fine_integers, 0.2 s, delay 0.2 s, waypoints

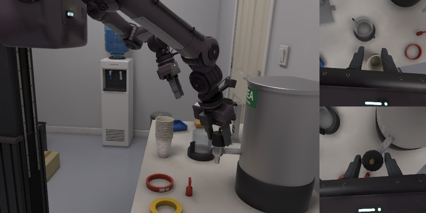R 600 -60 177, 26 33 -91, 77 -63 -1, 50. L 458 167 252, 42 -7 -91, -16 -99 0, 36. Base. Camera 528 -835 475, -14 96 -26, 99 15 3
59981,-6016,17690,-26156,-12394,-5735,4970,45828,16681,25222,30202,-2429,6720,3616,0,0,0

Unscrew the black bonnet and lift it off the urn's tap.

60087,-6038,17720,-30695,375,-6806,4970,45836,16749,25226,30172,-2489,6739,3616,4,-14,-1
